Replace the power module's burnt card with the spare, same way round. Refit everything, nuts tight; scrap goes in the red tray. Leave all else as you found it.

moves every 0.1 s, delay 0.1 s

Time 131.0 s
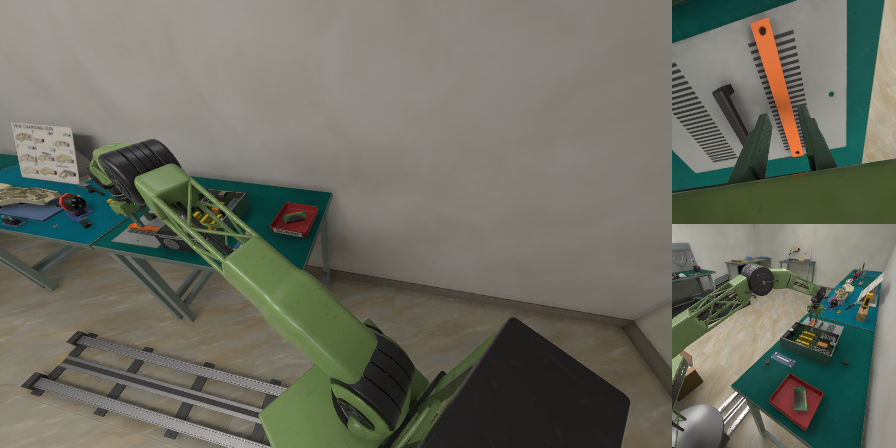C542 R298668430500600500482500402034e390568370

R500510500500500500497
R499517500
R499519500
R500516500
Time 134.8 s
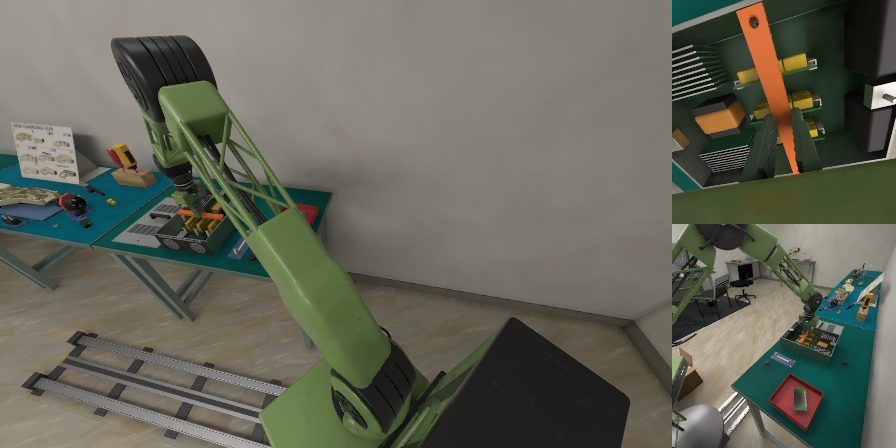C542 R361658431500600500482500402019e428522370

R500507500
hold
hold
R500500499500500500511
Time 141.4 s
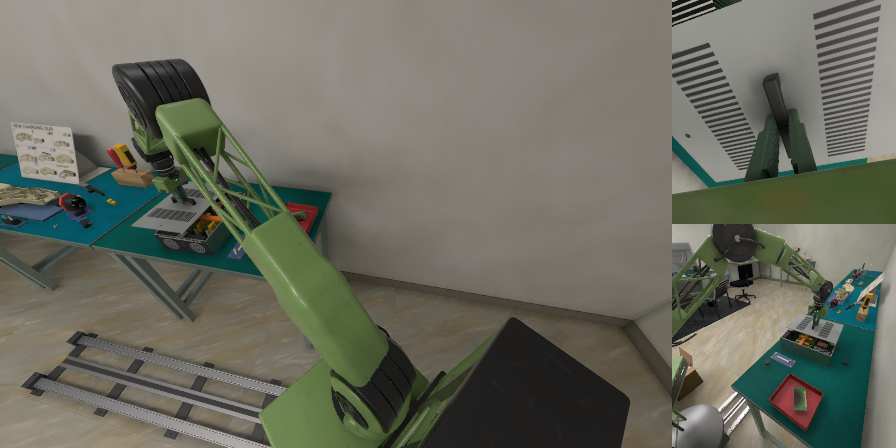C542 R346647440500600500483500402013e423528372

R534504494
R520510497
R508514499
R503512499
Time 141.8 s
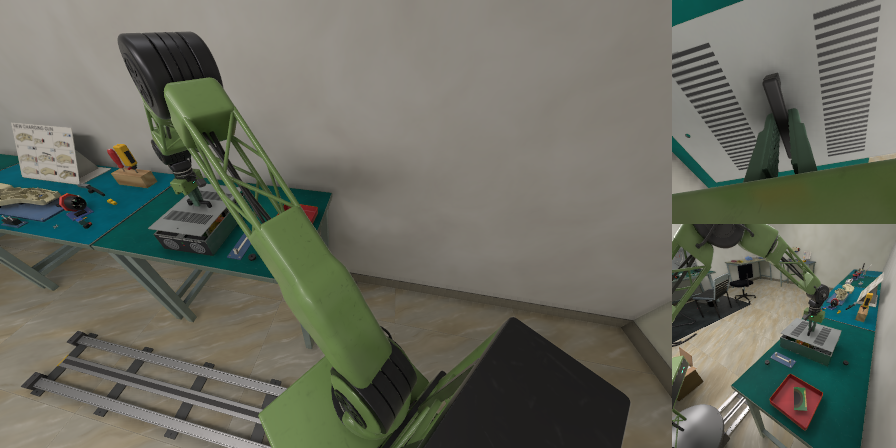C542 R361649437500600500482500402013e431520371

R500510500
R499508500
R500506500
hold
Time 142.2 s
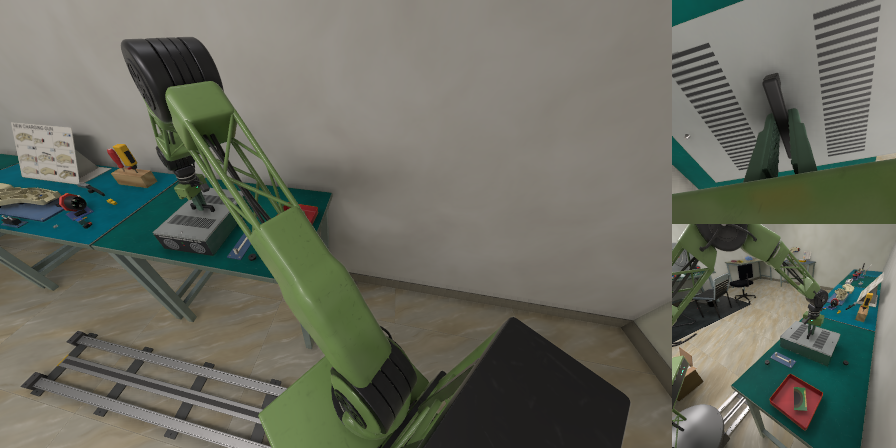C542 R362654437500600500482500402013e430523372

hold
hold
R500500500500500500514
hold
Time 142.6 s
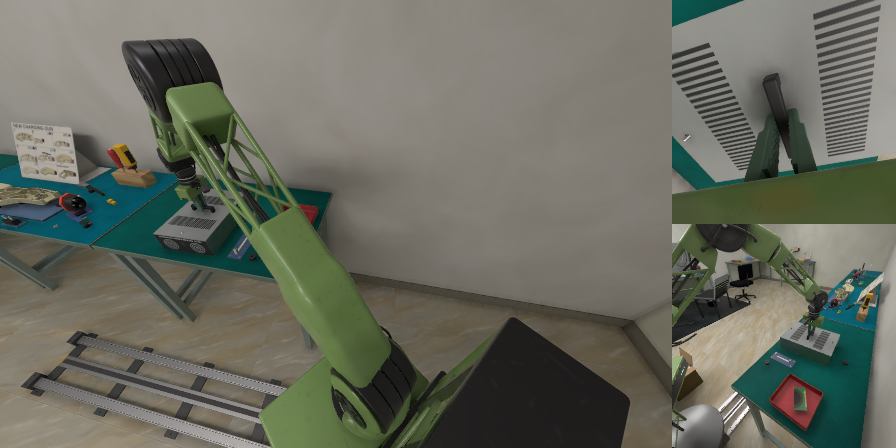C542 R362654437500600500482500402016e429523373

hold
hold
R500498500
R500493500
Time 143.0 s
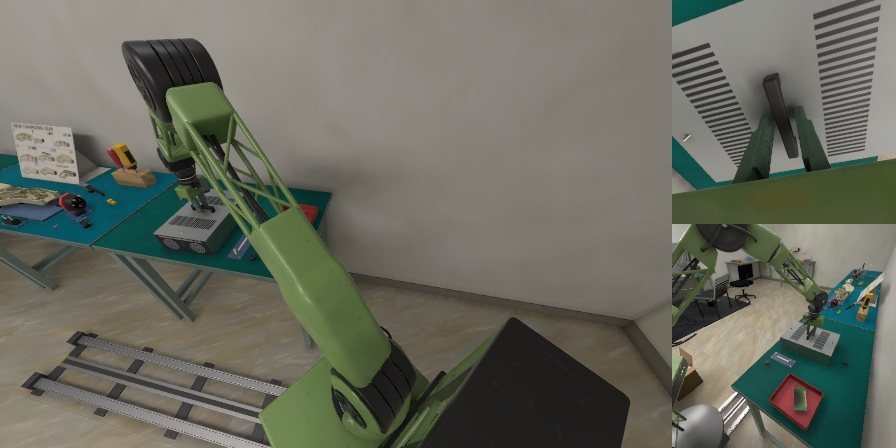C542 R362654437500600500482500402027e429523373

R501486502500499500514
R503477508500494500500
R506475519500488500500
R512485534500484500500
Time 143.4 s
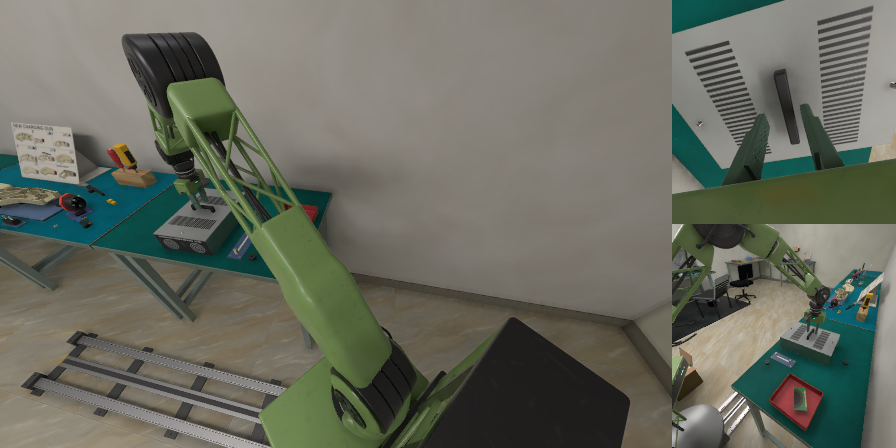C542 R363647440500600500489500401041e431521372

R517498546500481500500
R518506551500481500500
R518507550500482500500
R518508550500482500500
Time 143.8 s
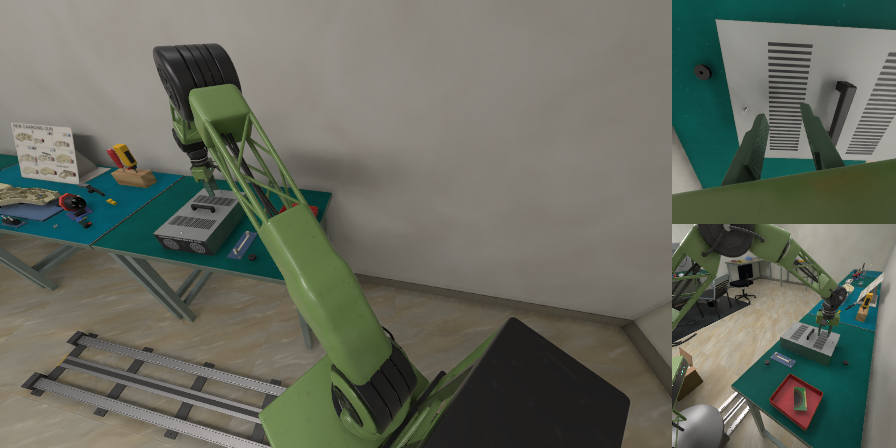C542 R371646462500600500519499402041e436527385

R518509550501482500500
R517511550501482500500
R517514548500482500500
R516523544500480500500
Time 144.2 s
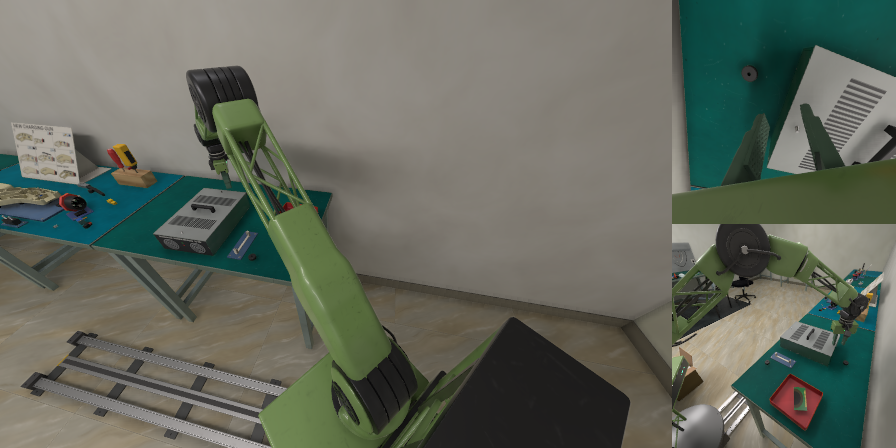C542 R378651483500600499545499411041e440539398

R513531536501479501500
R507536523501481501500
R505534513501485500500
R502526505501490500500
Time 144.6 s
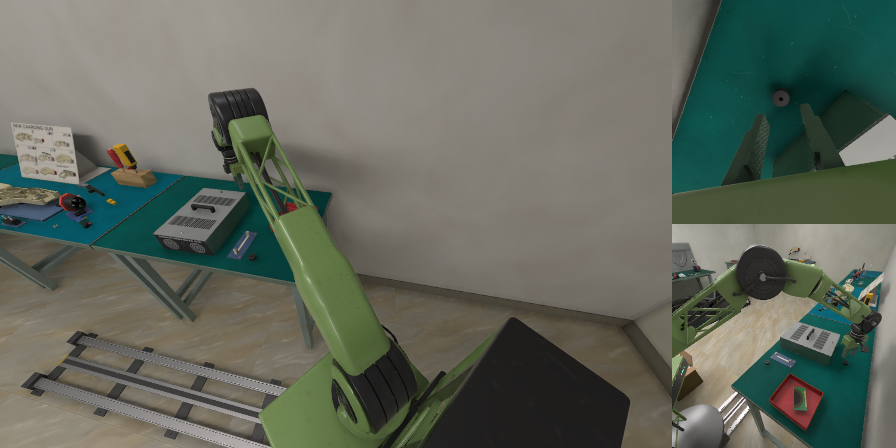C542 R382663494500600499566500425041e440549406

R500517501501494500500
R499508499
R499504500500499500500
hold
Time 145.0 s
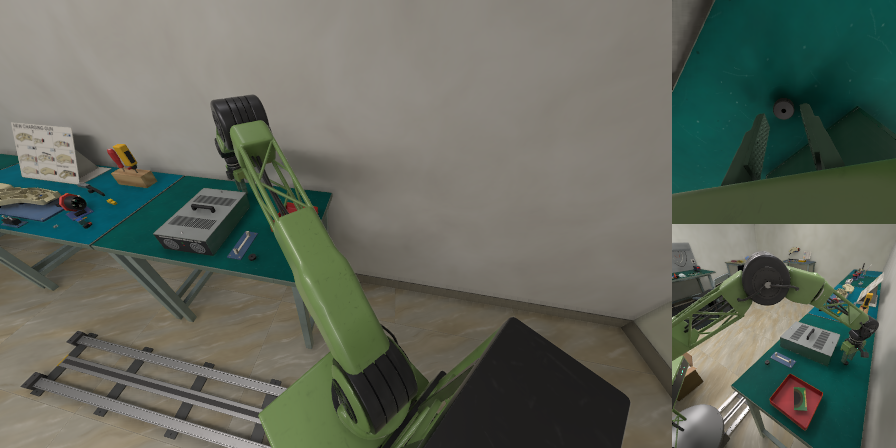C542 R382670494500600500572500431041e439553409

hold
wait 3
R500503500
R500507500500500500496
R500513500
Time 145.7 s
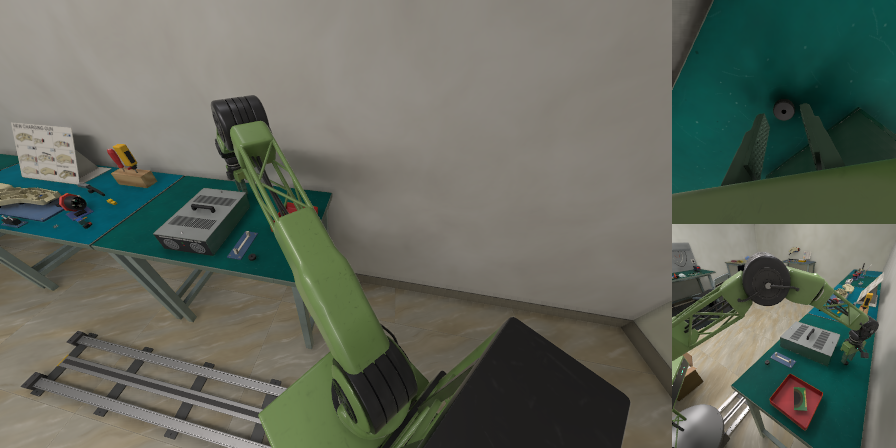C542 R382671495500600500572500431041e439553409

R500515500
R500513500
R501508500
hold
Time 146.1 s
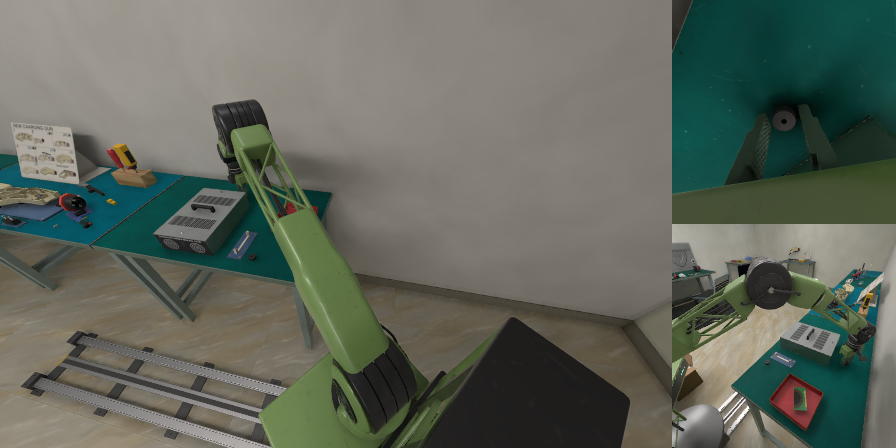C542 R382676495500600500572500431037e438556410

R500501500
R499500500500500500484
hold
hold
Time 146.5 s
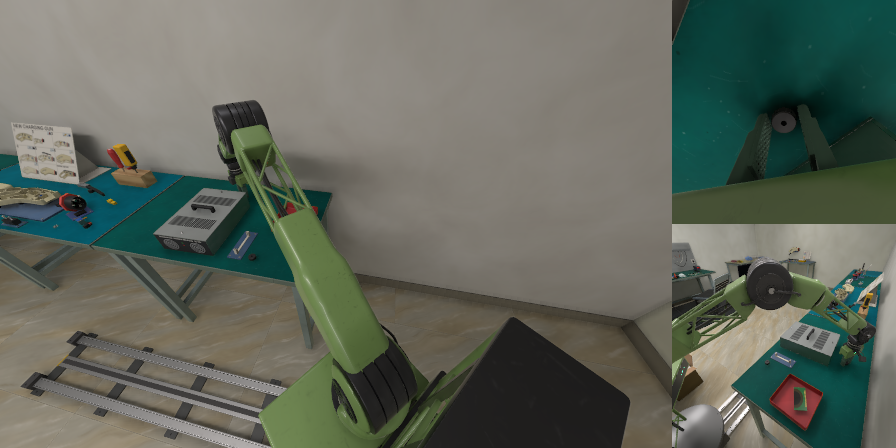C542 R382677495500600500572500431030e438557410

hold
hold
R500500499500500500493
hold
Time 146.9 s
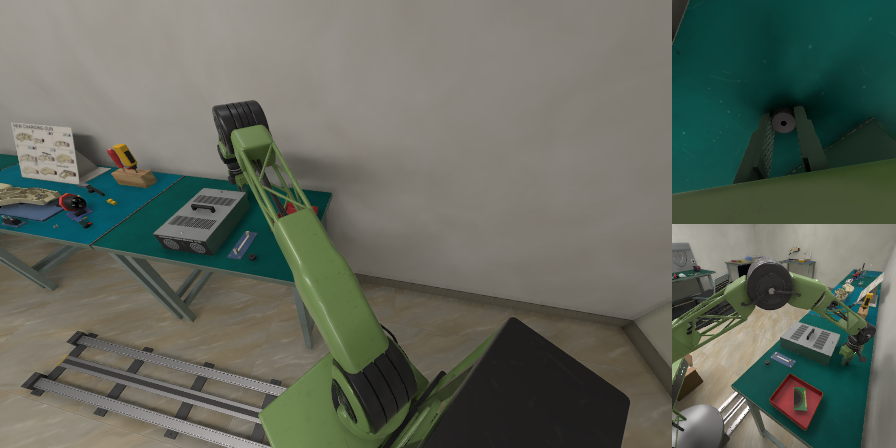C542 R382677495500600500572500431026e438557410

R500500500500500500504
hold
hold
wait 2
R500495500
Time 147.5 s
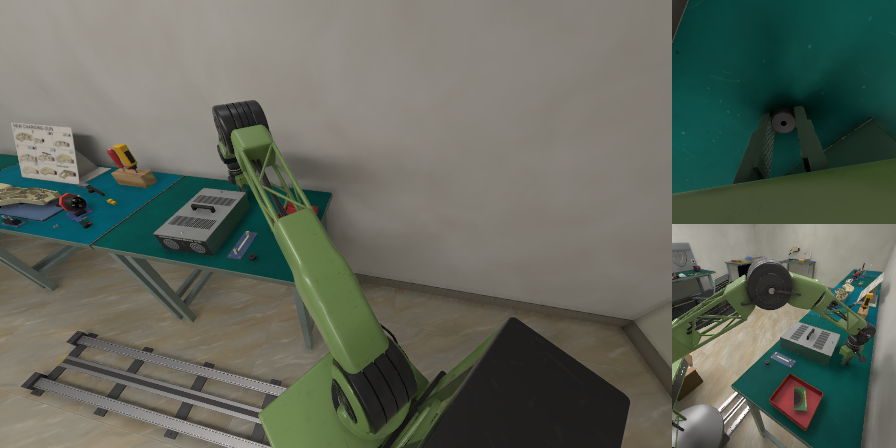C542 R382677494500600500572500431026e438557410

R500487500500498500500
R499475498500495500500
R497466494500492500500
R492460487500490500500
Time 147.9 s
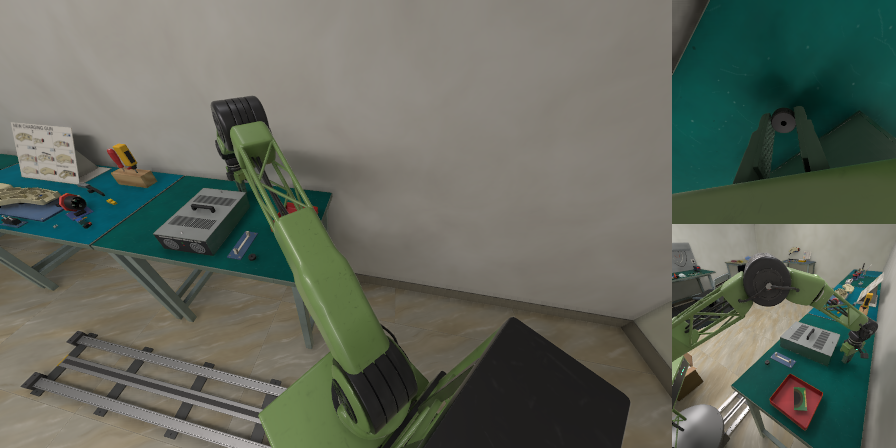C542 R382667493500600500577500436026e439551408

R488459480500488500500
R483463471500487499500
R480470466500488499500
R479479467499490500500
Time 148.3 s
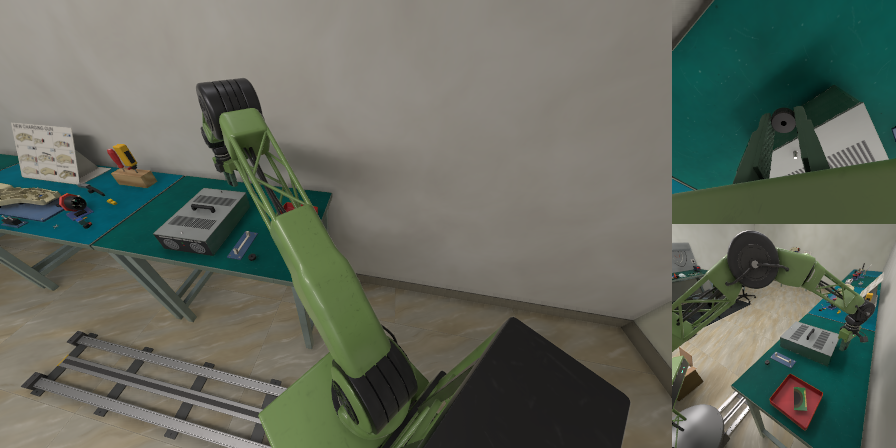C542 R375652482500600501587500450026e437540397

R483485472499492500500
R487490479499494500500
R491493485500496500500
R495496492
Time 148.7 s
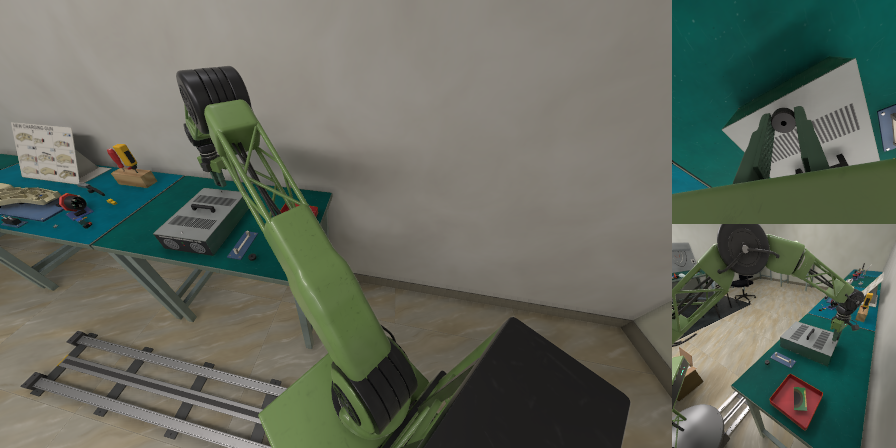C542 R369647472500600500591500459026e435535391

hold
hold
hold
R500500500
hold
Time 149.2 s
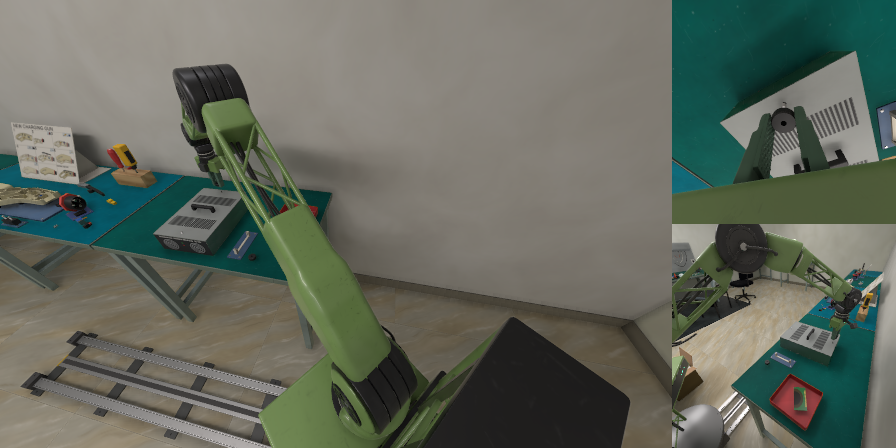C542 R369646472500600500591500459026e435534390

hold
R500502500500498500500
R500505500500495500500
R500509500500492500500
R500512499500488500500
R500512499500485500500
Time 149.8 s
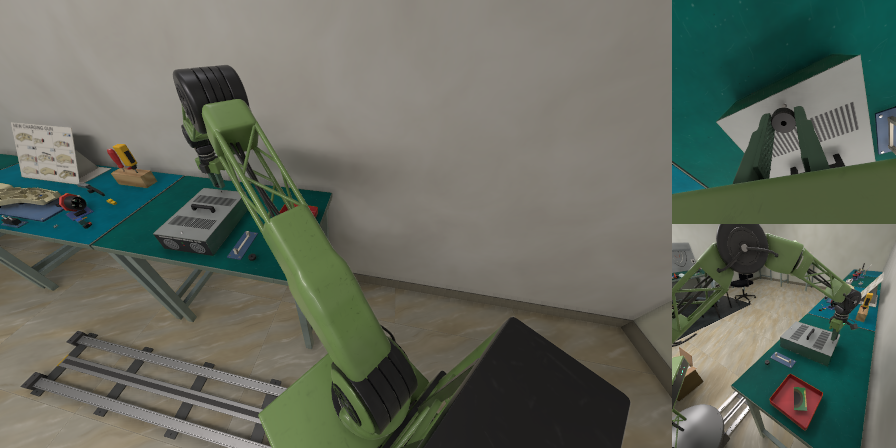C542 R369648472500600500594500466026e434535391

R499510500500484500500
R500508500500483500500
R500506500500482500500
R500504500500483500500
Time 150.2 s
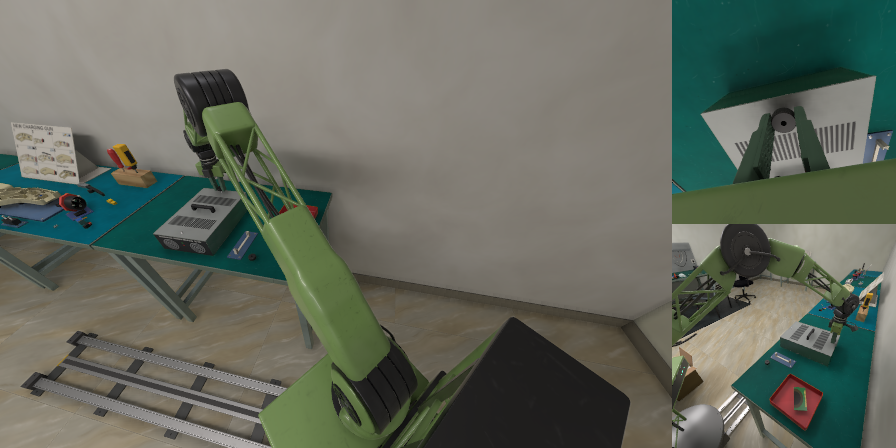C542 R368653471500600500600500492026e433537392

R500503500500484500500
R500501500500486500500
R500501500500488500500
R500501500500491500500
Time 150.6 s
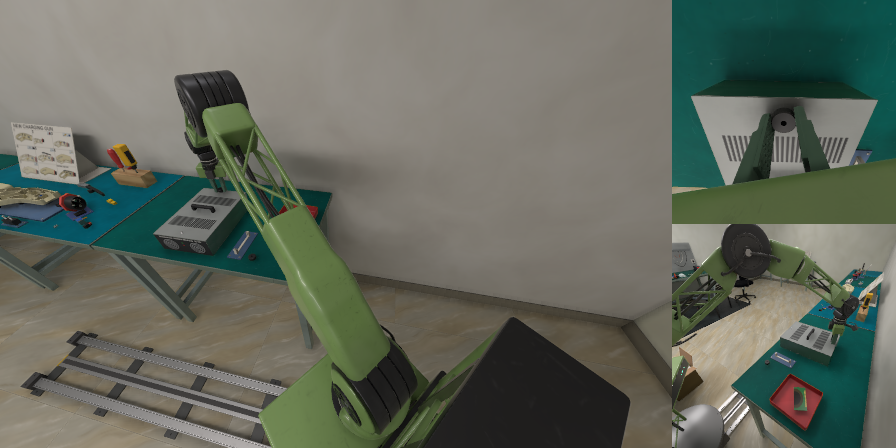C542 R368654471500600500599500512026e433537392

R500501500500494500500
hold
hold
R500501500500515500500
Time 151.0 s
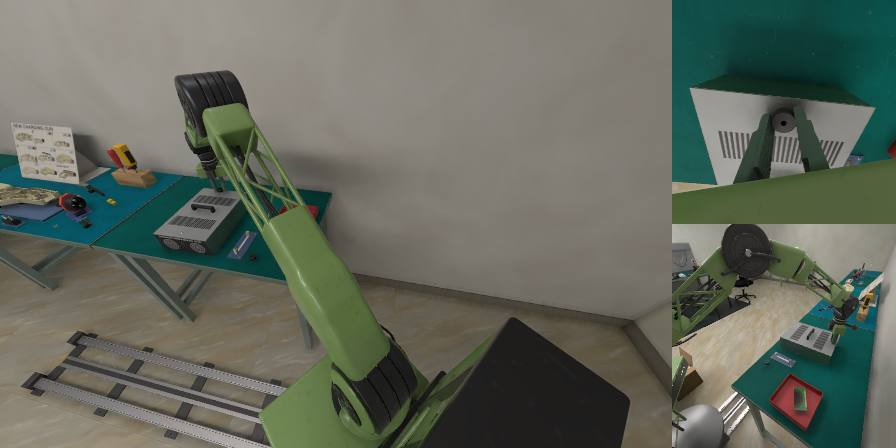C542 R368654471500600500598500519026e433537392

R500500500500532500500
R500500501500540500500
R500500501500542500500
R500500500500542500500
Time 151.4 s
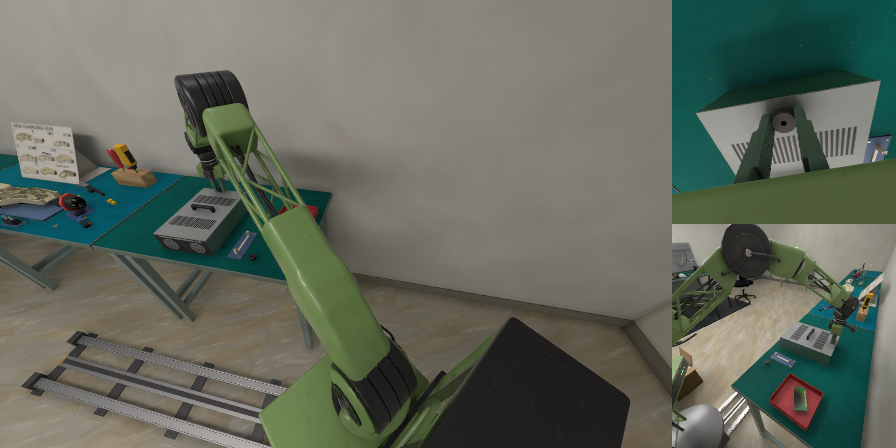C542 R368654471500600500597500474026e433537392

R500500500500541500500
R501500500500541500500
R501500500500541500500
R501500500500542500500
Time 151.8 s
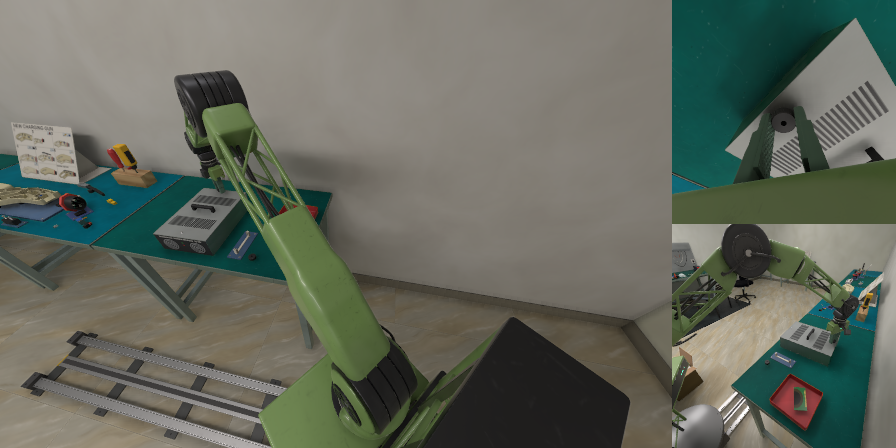C542 R368654471500600500569500428026e433537392

R501500500500542500500
R501500500500541500500
R501500500500541500500
R501500500500541500500
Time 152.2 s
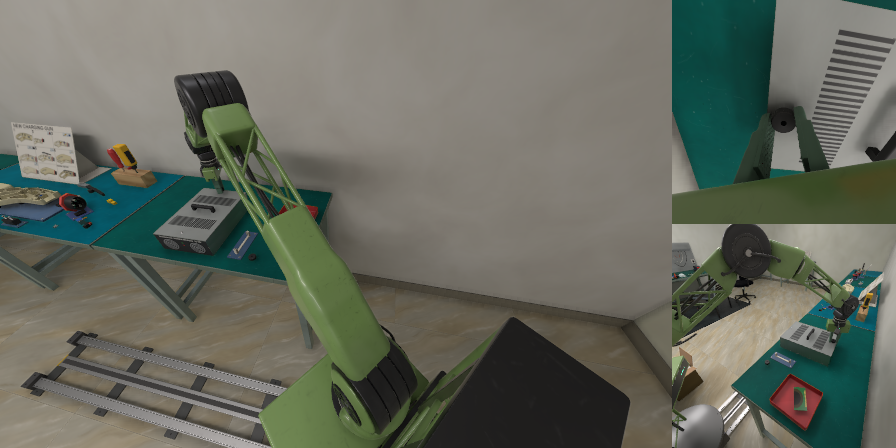C542 R368654472500600500507500400026e433537392

R501500500500541500500
R501500499500541500500
R501500499500542500500
R501500499500542500500
